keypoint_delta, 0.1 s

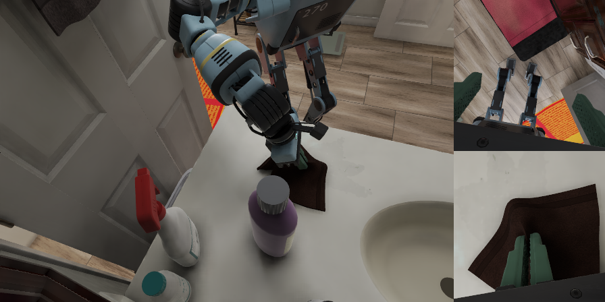R 110 574 331, 41 91 -9, -20 0 -98, 5. L 396 355 667, 0 100 0, -93 0 -38, 110. Camera 620, -11 83 55, 99 13 0

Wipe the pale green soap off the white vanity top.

R544500498501500505500500496 L500500500
